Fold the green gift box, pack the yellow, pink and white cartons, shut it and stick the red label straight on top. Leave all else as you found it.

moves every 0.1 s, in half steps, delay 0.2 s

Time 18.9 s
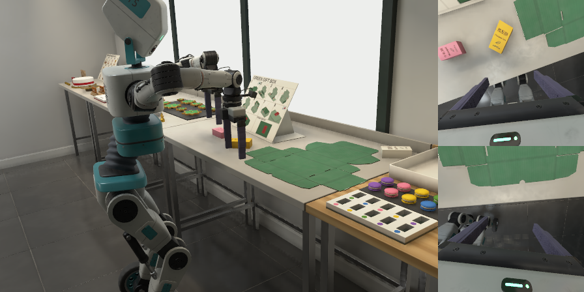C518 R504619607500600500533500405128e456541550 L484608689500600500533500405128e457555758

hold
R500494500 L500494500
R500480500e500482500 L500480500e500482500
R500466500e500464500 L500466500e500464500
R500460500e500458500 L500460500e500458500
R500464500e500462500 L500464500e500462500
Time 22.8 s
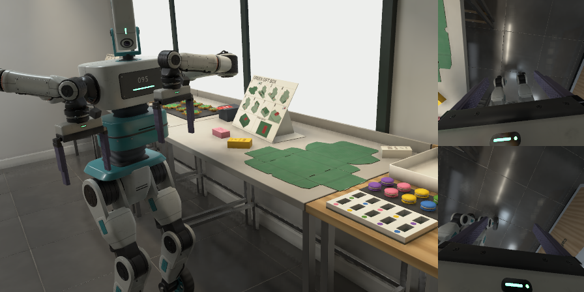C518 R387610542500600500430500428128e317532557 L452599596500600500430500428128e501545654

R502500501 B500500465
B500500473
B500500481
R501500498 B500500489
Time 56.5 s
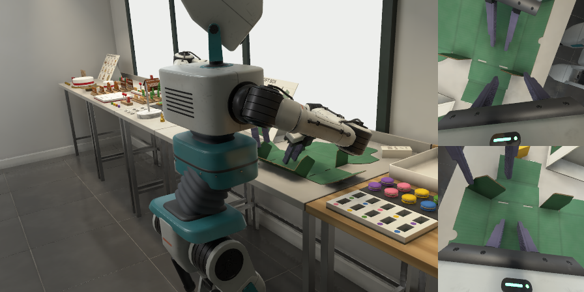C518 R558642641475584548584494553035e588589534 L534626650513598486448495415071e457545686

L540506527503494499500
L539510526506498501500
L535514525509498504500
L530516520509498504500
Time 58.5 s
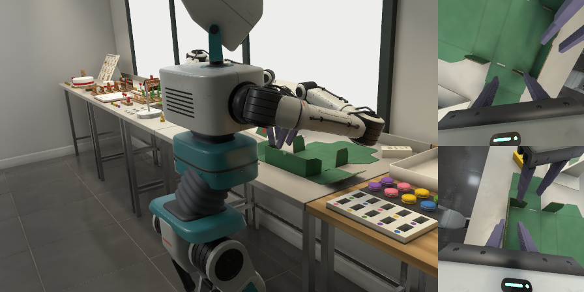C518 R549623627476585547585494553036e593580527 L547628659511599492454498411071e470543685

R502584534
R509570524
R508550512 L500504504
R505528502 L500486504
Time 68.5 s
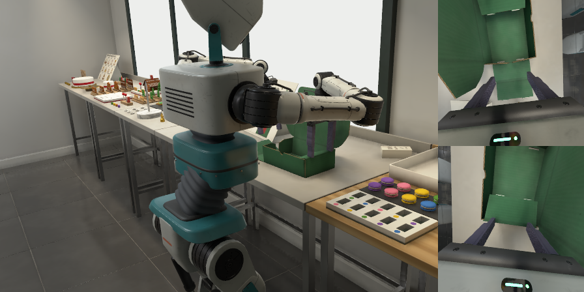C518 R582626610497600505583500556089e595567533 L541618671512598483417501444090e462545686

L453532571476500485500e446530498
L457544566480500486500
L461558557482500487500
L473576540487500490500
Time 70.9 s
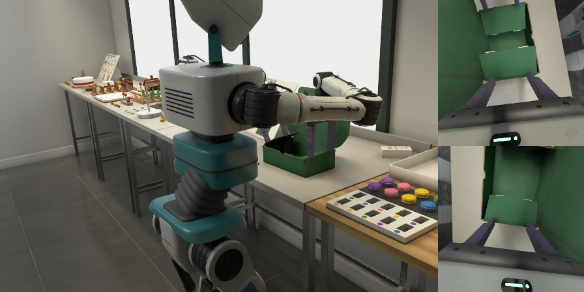C518 R582626610497600504583500556089e595567533 L549625658522592468417500444090e460549687

L499534497540498529500e588464474
L496532498527498519500
hold
hold
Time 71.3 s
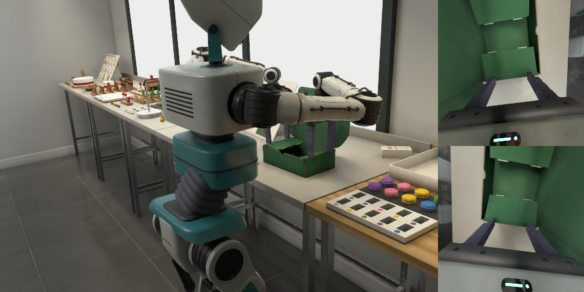C518 R582626610497600505583500556089e595567533 L550626657504600495417500444090e476541683

R497510501496496498500 L496512494500498500500
R494494508495494498500 L498494490503496503500
R485492524495494496500 L509494475505496504500
R476500533495498496500 L519502467507498503500
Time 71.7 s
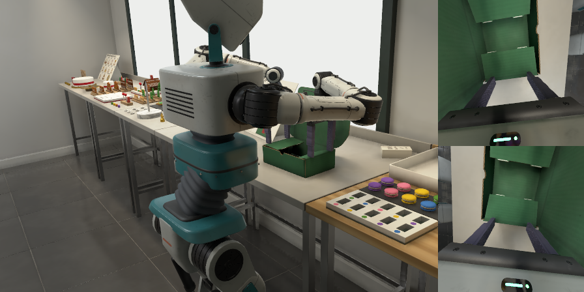C518 R582625610498600503582500557089e594567534 L550625657502600497418500443090e479539681

R478522530494500495500 L519522471507500503500
R486542522494500495500e481506537 L516542479506500505500
R486558522495500498500 L516560479505500504500e545518483
R484580526498500499500 L520580476502500501500e540524485
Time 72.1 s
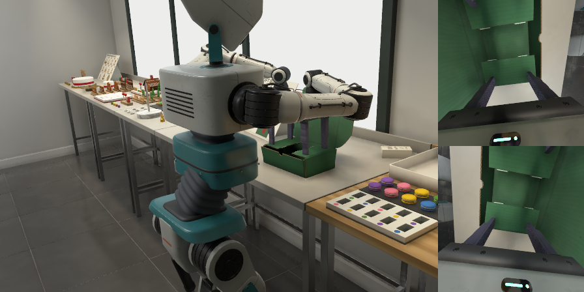C518 R578625615503600497581500558089e591566543 L552625652498600503418500443090e486537678

R508508506499500502500 L508508506497500501500e497500501
L508508506494500499500
R508506506506500505500
hold
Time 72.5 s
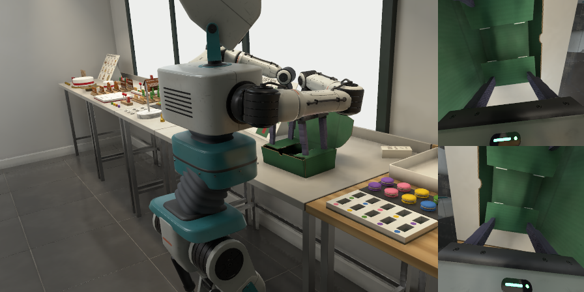C518 R578626615507599489582500558089e588563549 L553624652493599509418499443090e492536675

R508510506 L500508509
R502508501 L500508504
hold
R502510501501500503500
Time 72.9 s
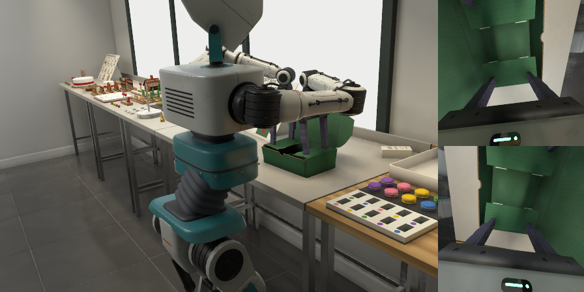C518 R579625616506599491581500558089e588563548 L553625653494600508418500443090e491536675

hold
R502508501503500503500 L501508503496500498500
R499504502515502511500 L500502500486500492500
R494502504525502518500 L502498495478500486500
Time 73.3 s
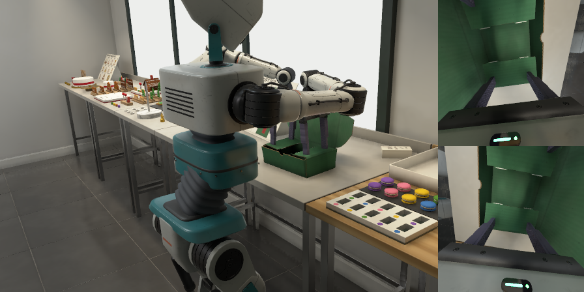C518 R579625616506600492581500558089e589563548 L553625653495600508418500443090e491536675

R485502513521502516500 L509500484480500486500
R481506522515502511500 L517502477484500491500
R481512527513500510500 L518508475486500492500
R485516524513500510500 L516516479488500492500
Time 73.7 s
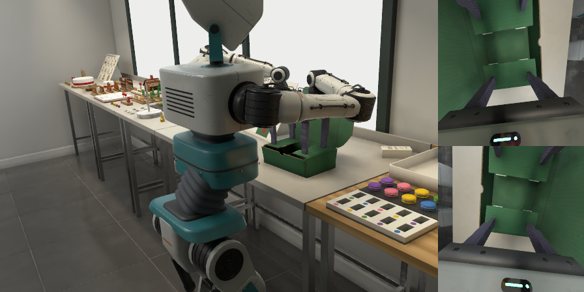C518 R577625618496600505582500557089e592566541 L555625650503600495418500443090e484539679

R488522517510500507500 L511522485491500496500
R493528510506500505500 L509526491493500497500
R498532505 L502530496e501512503
R501532503 L500530500e504506500
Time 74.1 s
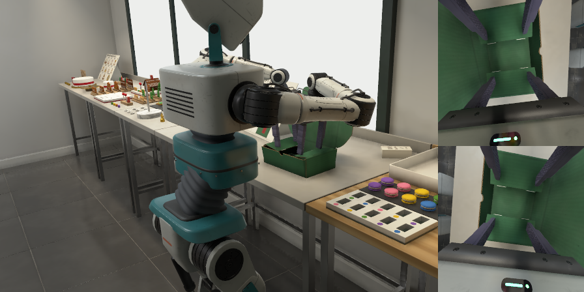C518 R574627622491599512582500557089e592569540 L558627646508599489418500442090e484542680

R503522499 L499522502e502508501
hold
L497506503
R503506499
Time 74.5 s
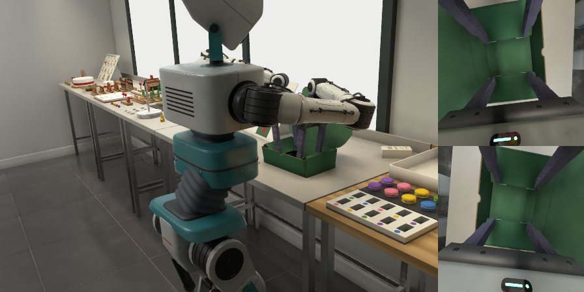C518 R574631622490599513582500557089e591572539 L558631646509599488418500443090e485543680

hold
R503512497498500499500 L496512505501500503500
R505524494495500498500 L495524506505500504500
R508536488492500494500 L491534511506500507500
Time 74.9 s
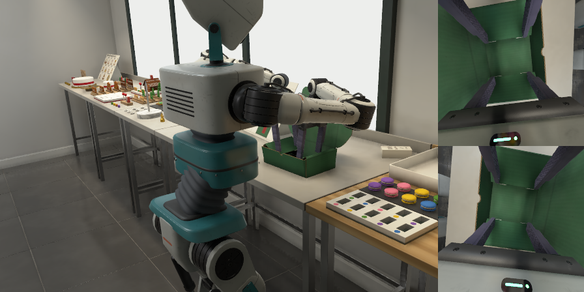C518 R574631622490599513582500557089e591572539 L558631646509599488418500443090e485543680

R512542483490500493500 L488540517509500509500
R520542476486500492500 L481542527512500512500
R526546468483500488500 L476546533516500514500
R532548464480500486500 L471548540519498515500
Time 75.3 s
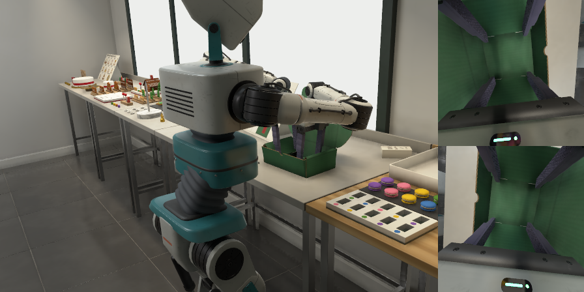C518 R574635622493599510582500557089e590573541 L558635646506599492418501443090e487544679

R537548457478500486500 L467546549520498518500
R543546449480500486500 L461544557517500516500e506500496
R547544444483500488500 L455544561e491504505
R551544440 L451546564
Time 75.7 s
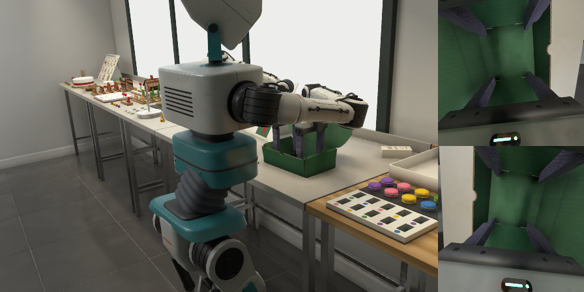C518 R574638620497600503582501557089e589572545 L557637647502600499418501443090e492544677

R554548439 L452550568
R505504504499500502500 L505504504499500502500e500500500
L504504500501500503500
R507512494
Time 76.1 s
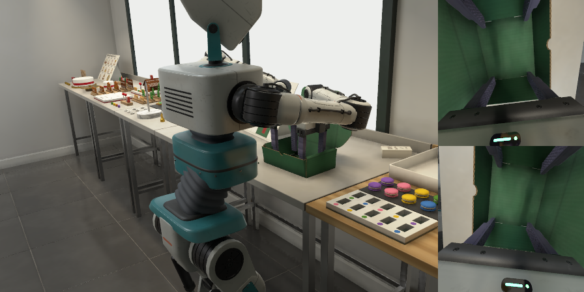C518 R575637619496600505582500557089e590573542 L556637649504600497418501443090e489544678

hold
R507506490495500496500 L492506512
R510508493498500499500 L495506511503500503500
R508502497508500506500 L495502506495500498500
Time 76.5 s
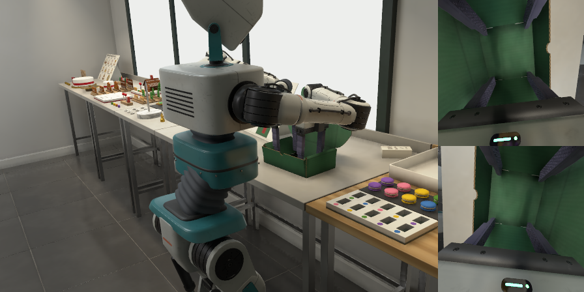C518 R575637620496600505582501557089e590573543 L557637647504600496418501443090e490544678

R505496498518500513500 L496498500487500494500
R502494501526500516500 L498496499491498496500
R501492503527500519500 L501496498
R501492503529500519500 L502496496
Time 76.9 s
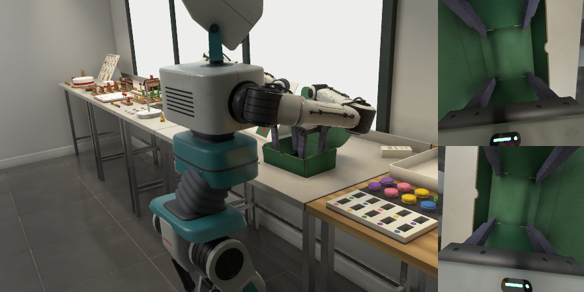C518 R575636621490598515582500557089e591575538 L557636647507599490418500443090e487544679

R498492504529500519500 L504494495
R499492502529500519500 L503494497
R499492502529500519500 L503496499
R499494502529498519500e496528446
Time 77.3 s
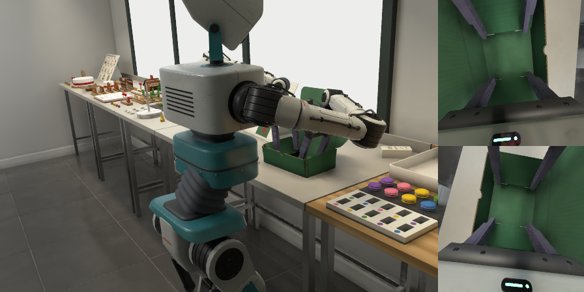C518 R574634621476590535582500557089e594581525 L558635646507599490418500443090e487544680

R499494502529498519500
R500494500527500519500
R501496498526500520500
R503498499528500521500
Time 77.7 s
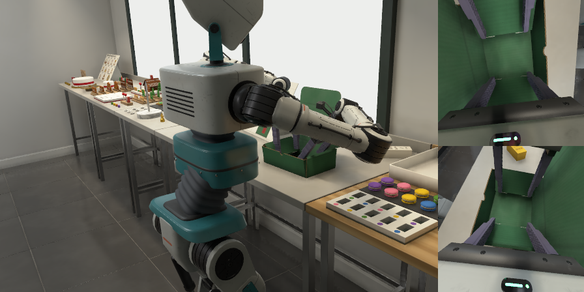C518 R574632622463576553582500557089e593587513 L558634646507599490418500442090e487544679

R503502499527500519500
R500508500517500510500
R499520502
R500530500 L501506498
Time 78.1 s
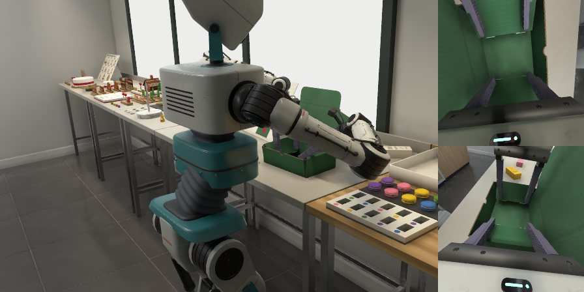C518 R574631622453558567582500557089e589595504 L558634646507599490418500443090e487544679

R499536497 L503510497
hold
R500534496498500499500
hold
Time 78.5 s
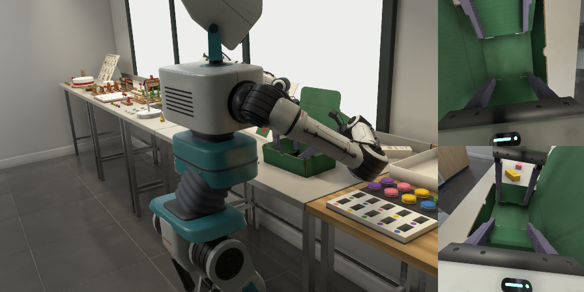C518 R574631623453557567582500557089e588596504 L558635645507599490418500443090e487544679

hold
L502502501
hold
L504502502
L504504502
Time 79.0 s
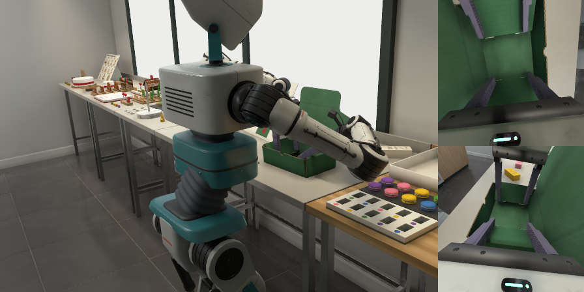C518 R574632623454558567583500557089e588596504 L558635645507599490418500443090e487544679

hold
hold
hold
L504490500498500499500
L508476497496500498500
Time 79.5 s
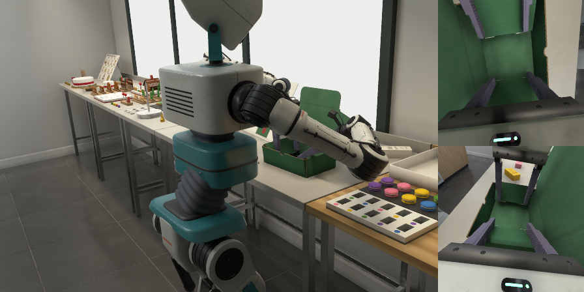C518 R574632623454558567583500557089e588596504 L558635645507599490418500443090e488545679

L510466492496500498500
L510462492496500498500e499482497
L509460491e497476497
L507462494
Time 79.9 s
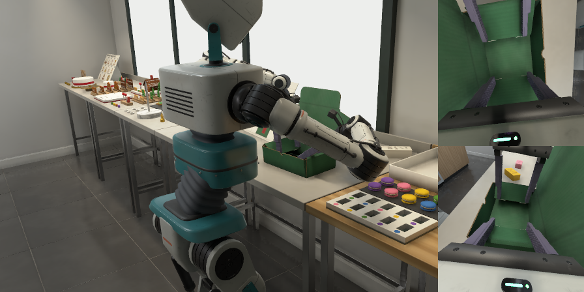C518 R574632623454558567583500557089e588596504 L559631644508599489418500443090e487543679

L505464498
L503466503
L500480504
hold
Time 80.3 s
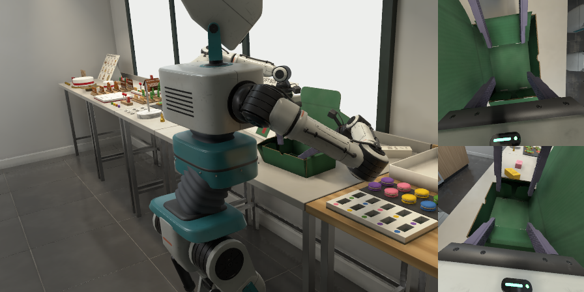C518 R574632623454558567583500557089e588596504 L560622643509599488418500443090e486539679

hold
hold
L489514519502502501500
L475524537
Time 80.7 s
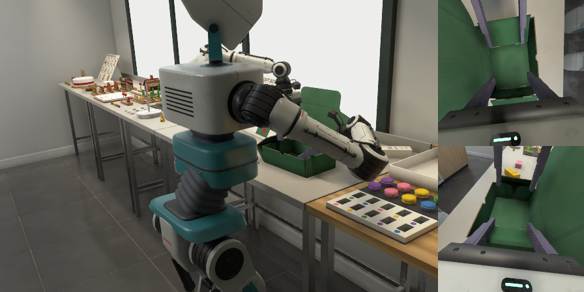C518 R574632623454558567583500556089e588596504 L560619643509599488418500443090e485538679

L467524544503502503500
L469520545505500504500e471504511
L475514541e474500508
L479508537503500503500e477500507
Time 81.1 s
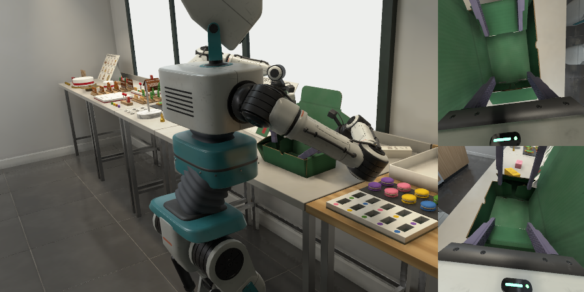C518 R574632623454558567583500556089e588596504 L554623651507599489417500444090e480540681

L487508525e488500503
L497512512
L503522503
R501526494498498499500 L504532500
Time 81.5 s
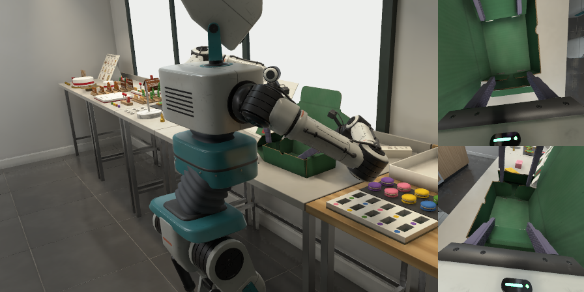C518 R574632623454558567583500556089e588596504 L550625657506599491417500444090e476540683

R502518490490498493500 L503528499
R503510488483500490500 L502528501
R503506488488500492500
hold
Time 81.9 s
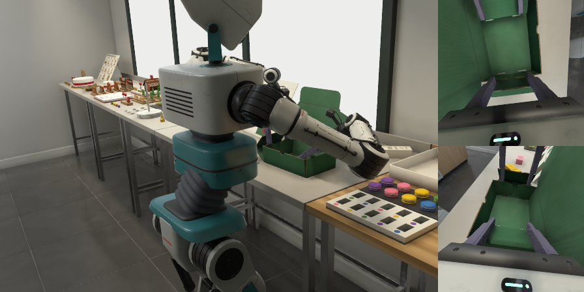C518 R574633623456563564582500557089e589595506 L550626657507599491418501443088e476541683

R503504497
hold
R503504499496498498500 L499528502499500502476
R503506499486498492500e512476517
R503508499474500484500 L499530502
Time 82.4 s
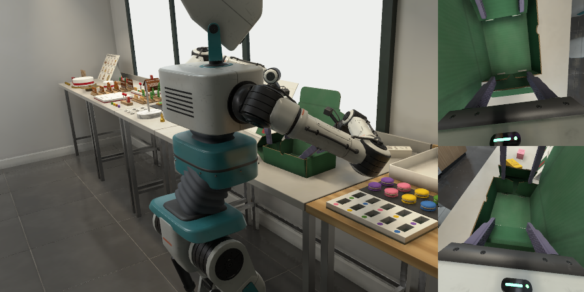C518 R574633621458566562583500556089e590594506 L550626657507599492417501444088e476541683

R501508503468500479500
R501508503467500476500
R504506502467500476500
R504508502468500479500
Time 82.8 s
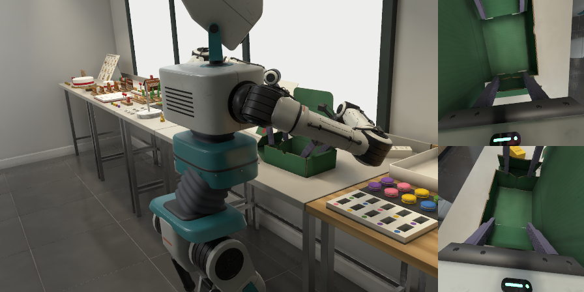C518 R574634621465579551583500556089e593587512 L550627657506599491417500444066e476541683

R502508501468500479500
R502508501469500477500
R502508501469500477500
R502508501470500480500
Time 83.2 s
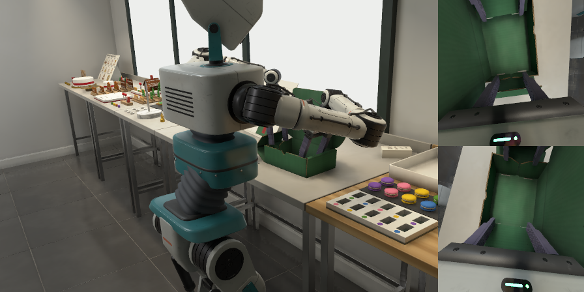C518 R574635621480593529583500556089e594579527 L550627657506599491417500444066e476541683

R502504501482500487500
hold
hold
hold
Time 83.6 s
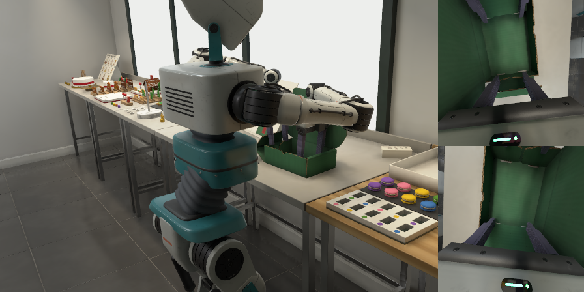C518 R574636621494599510583499556089e591573540 L550627657506599491417500444066e476541683

R508514493493498497500
R515524482486498492500
R519528478483500488500
R521532472483500488500
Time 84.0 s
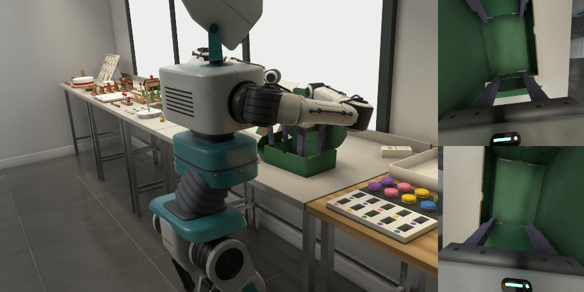C518 R575636620495600508582500557089e590573541 L550627657506599491417500444066e476541683

R525532469483500488500
R526526472484500491500
R516510485490500493500
R510506487
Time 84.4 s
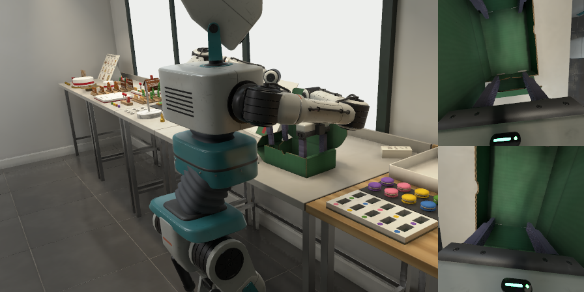C518 R578641616502600497583500556089e589573544 L550627657506599491417500444066e476542683

hold
R505504498498500499500
hold
hold
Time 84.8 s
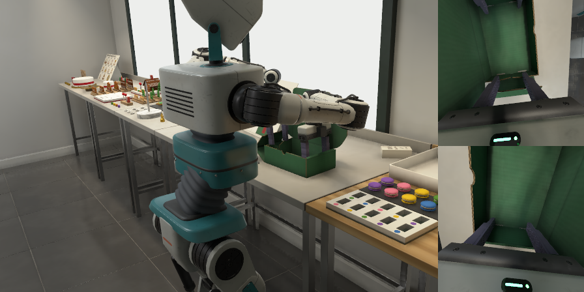C518 R580643613505600494583500557089e589573544 L550627657506599491417500444065e476541683

R507504494
R508506493
R509512491e503496497
R510516492
